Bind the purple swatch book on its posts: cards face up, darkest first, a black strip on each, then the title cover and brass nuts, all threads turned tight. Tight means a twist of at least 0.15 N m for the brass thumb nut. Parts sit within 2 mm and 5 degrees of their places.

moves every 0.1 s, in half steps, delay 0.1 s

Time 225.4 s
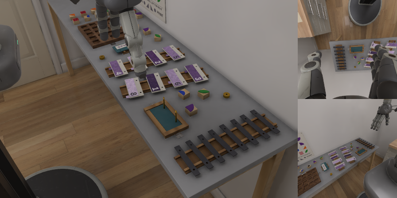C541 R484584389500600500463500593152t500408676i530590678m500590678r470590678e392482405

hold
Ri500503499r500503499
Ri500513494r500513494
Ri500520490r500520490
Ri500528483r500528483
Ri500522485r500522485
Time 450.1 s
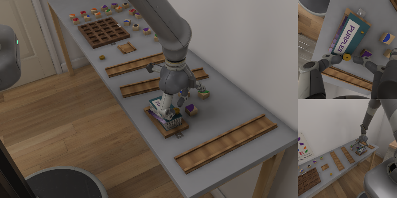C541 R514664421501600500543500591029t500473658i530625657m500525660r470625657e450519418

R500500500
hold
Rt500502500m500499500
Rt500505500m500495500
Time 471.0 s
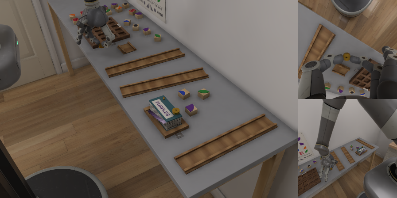C541 R440657522500600501419500558016t500477659i530605671m500517660r470608670e422506466

R566498416499514502500
R566500416498514499500i500496502r500497501
R565500413498514499500
R565500415500512500500r500497502
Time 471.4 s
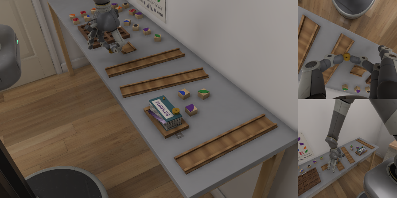C541 R455656503500600500425500566016t500477659i530598676m500517661r470602673e428504455

R566500416500512500500i500499500r500495502
R566500416498514499500
R566500416498514499500i500498500r500498501
R566500416500514500500t500516490r500497501
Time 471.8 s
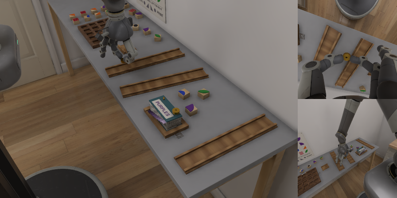C541 R469656484500600500432500574016t500477659i530596676m500517661r470597675e433504444

R567500414500514500500
R565500413498514499500
R564500416498514499500
R565498417500514500500
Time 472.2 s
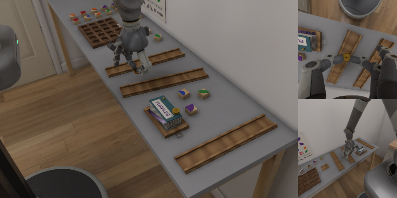C541 R483656465500600500440500580016t500477659i530594676m500517661r470594676e438506432

R566500416500514500500
R566502416498512499500
R560504423498512499500
R549510438501510498500
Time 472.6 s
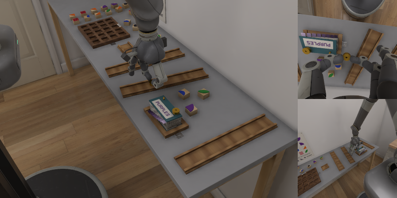C541 R499656444499600500450500586016t500477659i530595676m500517661r470594676e442510422

R533516459501506498500
R516520479
R506512494e506508506
Re500502509
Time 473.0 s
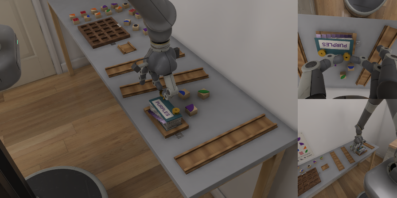C541 R504660438500600500452500588016t500477659i530595676m500517661r470594676e445513419

hold
hold
Ri500506497m500477487r500508496
Ri500513493r500513493
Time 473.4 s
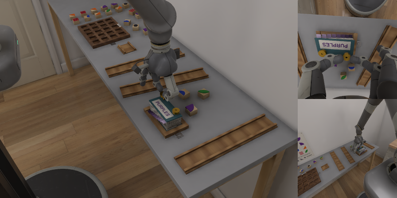C541 R504660438500600500452500588016t500477659i530595676m500517661r470594676e445513419

R500500500i500513493r500513493
Ri500513492r500513492
Ri500513492r500513491
Ri500512492r500512491
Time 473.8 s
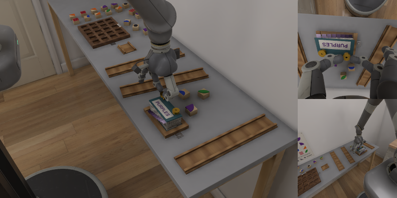C541 R504660438500600500452500588016t500477659i530610668m500517661r470610668e445513419

Ri500509493r500510492
Ri500508493r500507495
hold
hold
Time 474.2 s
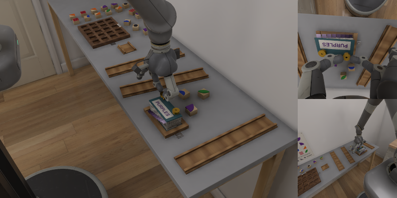C541 R504660438500600500452500588016t500477659i530622659m500517661r470623658e445513419

hold
R498502499
R498506499
R500510500
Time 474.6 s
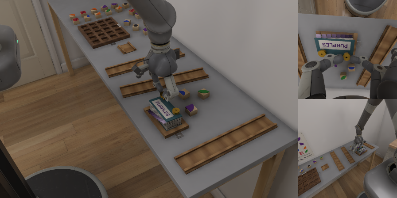C541 R503661438500600500452500588016t500477659i530624657m500517661r470623658e445513419

R500512500
R500512500
R500506500
hold
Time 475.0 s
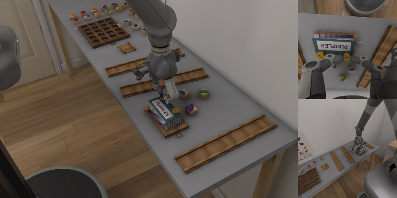C541 R504663438500600500452500588016t500478659i530624657m500517661r470623658e447515420

hold
R500502500500546500500
R502502501500590500500
R502502501500606500500
R502502501500606500500
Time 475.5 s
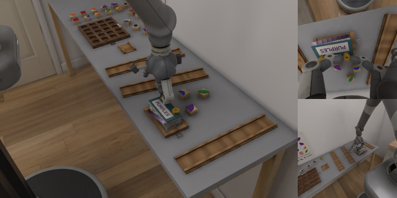C541 R504663438500600500493500600016t500478659i530624657m500517661r470623658e446514425

R500502500500606500500
R501502498500608500500
R501502498500608500500
R501502498500606500500
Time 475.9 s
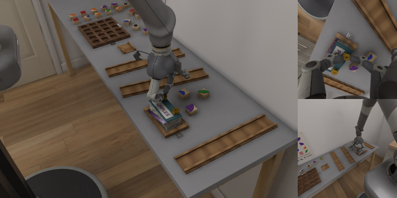C541 R504663438500600500568500573016t500478659i530624657m500517661r470623658e445514434

R501502498500606500500
R499502497500606500500
R499502497498606499500e492508555
R499502497497606501500
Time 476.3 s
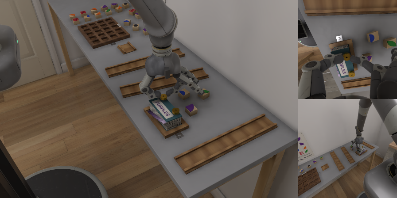C541 R505663438500600501600500501016t500478659i530624657m500517661r470623658e444515444

R499502497500606500500
R498502496500606500500
R498502496500606500500
R497502498498606499500
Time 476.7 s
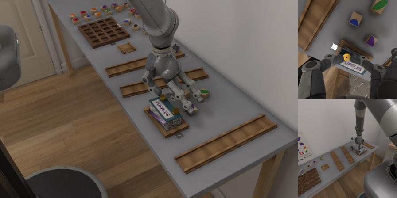C541 R505663437500600500569500428016t500478659i530624657m500517661r470623658e443518454

R497502498500606500500
R497502498500606500500
R496502500499606502500
R496502500499604502500
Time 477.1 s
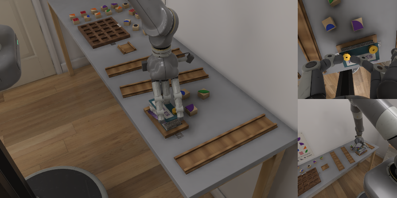C541 R504663437500600500485500401016t500478659i530624657m500517661r470623658e441523465

R496502500500604500500
R496502500500606500500
R496502500500606500500
R496502502499604502500
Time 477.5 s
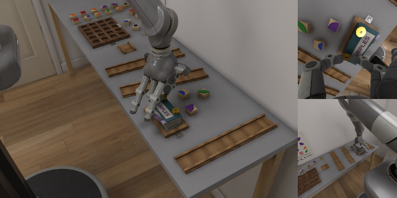C541 R504663437500600500424501435016t500478659i530624657m500517661r470623658e438530475

R496502502499604502500
R496502502500604500500
R496502502500606500500
R499502502500606500500
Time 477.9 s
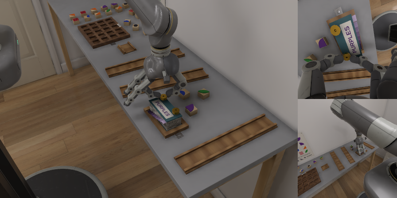C541 R503663437500600500401500510016t500478659i530624657m500517661r470623658e436539485

R499502502500604500500
R499502502500598500500e487550534
R499502502500560500500
R499502502500520500500
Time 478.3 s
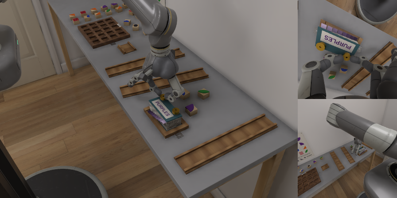C541 R503663438500600500434500575016t500478659i530624657m500517661r470623658e434548491

hold
hold
R500502500500502500500t500512493m500482490r500502498
R500502500500506500500t500504498m500493497r500501499
